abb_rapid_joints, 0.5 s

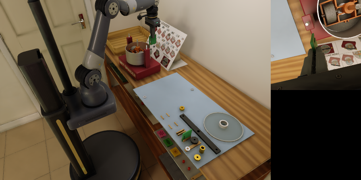R joints -18 38 55 0 87 15, 569 163 304, 0 0 -100, -4 100 0, 4. Torso joints 515. Base. Camera -44 -858 841, 31 70 -65, 89 -46 -7
MoveAbsJ [-17.8,37.9,55.3,-0.1,87.0,15.4], vmax, fine, tool0;
g_MoveTo 4.2;
Set_torso [514.9];
Set_base [0.0,0.0,0.0];

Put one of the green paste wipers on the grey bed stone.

MoveAbsJ [-28.3,44.9,47.6,0.1,87.4,25.7], vmax, fine, tool0;
g_MoveTo 0.4;
